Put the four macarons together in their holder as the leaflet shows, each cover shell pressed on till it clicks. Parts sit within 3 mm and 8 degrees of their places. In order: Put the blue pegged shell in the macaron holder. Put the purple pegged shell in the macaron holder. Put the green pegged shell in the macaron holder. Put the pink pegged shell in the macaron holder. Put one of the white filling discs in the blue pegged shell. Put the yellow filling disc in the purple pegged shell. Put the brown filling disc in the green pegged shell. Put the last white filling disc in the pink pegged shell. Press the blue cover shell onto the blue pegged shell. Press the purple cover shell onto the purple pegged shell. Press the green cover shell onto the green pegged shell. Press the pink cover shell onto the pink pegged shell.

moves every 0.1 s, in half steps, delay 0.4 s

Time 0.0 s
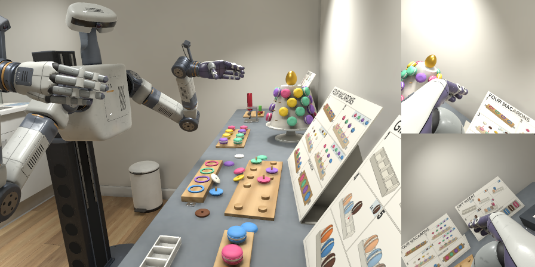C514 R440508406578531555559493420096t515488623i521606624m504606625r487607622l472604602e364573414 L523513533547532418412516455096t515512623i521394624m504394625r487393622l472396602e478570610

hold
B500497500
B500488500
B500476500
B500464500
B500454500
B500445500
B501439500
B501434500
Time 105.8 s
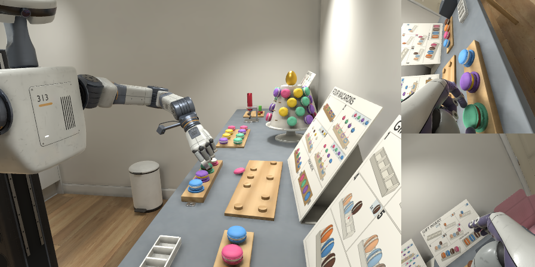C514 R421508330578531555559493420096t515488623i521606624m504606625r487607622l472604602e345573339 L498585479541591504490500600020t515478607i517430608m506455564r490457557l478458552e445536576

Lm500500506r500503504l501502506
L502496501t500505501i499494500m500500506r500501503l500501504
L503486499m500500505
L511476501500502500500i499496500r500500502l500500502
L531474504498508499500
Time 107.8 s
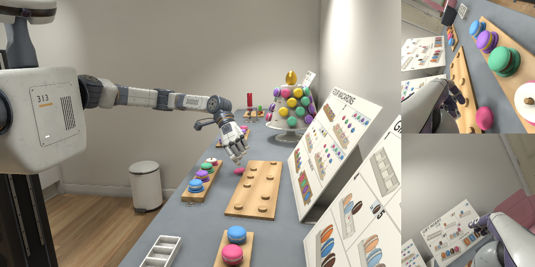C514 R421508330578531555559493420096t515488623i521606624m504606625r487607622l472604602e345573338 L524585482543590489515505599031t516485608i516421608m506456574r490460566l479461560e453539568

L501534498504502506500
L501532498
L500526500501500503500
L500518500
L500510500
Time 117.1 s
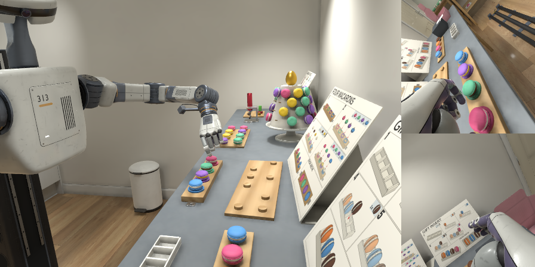C514 R421508330578531555559493420096t515488623i521606624m504606625r487607622l472604602e345573339 L501579496519598497514501599031t516485608i516421608m506456573r490460565l478460557e442531579

L468438554500486491500
L472444546501488489500l501501501
L479454535500488491500
L489468519501490494500
L496484509
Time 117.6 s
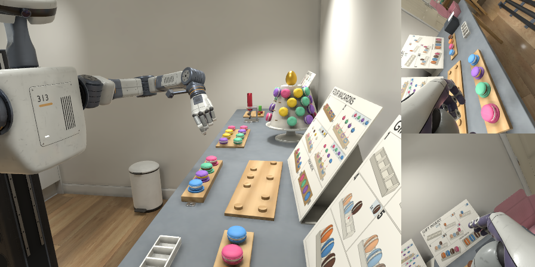C514 R421508330578531555559493420096t515488623i521606624m504606625r487607622l472604602e345573339 L496562505527596499503500600031t516485608i516421608m506457574r490460566l478460559e430523587

L499496502501498498500
hold
hold
hold
hold
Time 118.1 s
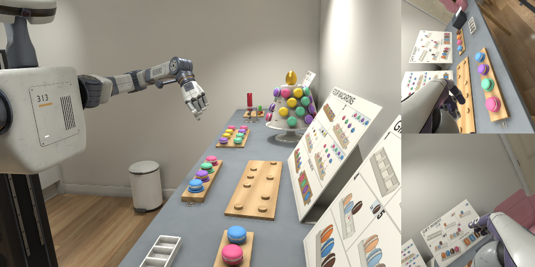C514 R421508330578531555559493420096t515488623i521606624m504606625r487607622l472604602e345573339 L492552513534594502494500600031t516485608i516421608m506457574r490460566l479461560e419518591

hold
hold
hold
hold
hold
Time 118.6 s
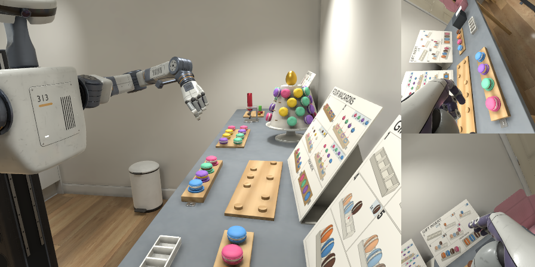C514 R421508330578531555559493420096t515488623i521606624m504606625r487607622l472604602e345573339 L492552513534594502494500600031t516485608i516421608m506457574r490460566l479461560e419518591

hold
hold
hold
hold
hold
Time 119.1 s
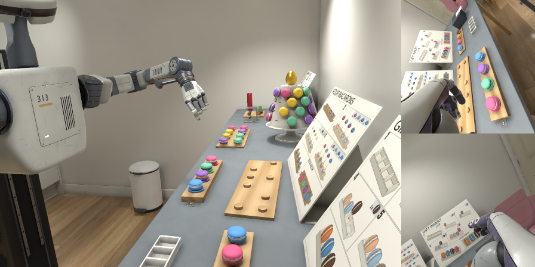C514 R421508330578531555559493420096t515488623i521606624m504606625r487607622l472604602e345573339 L492552513534594502494500600031t516485608i516421608m506457574r490460566l479461560e419518591

done
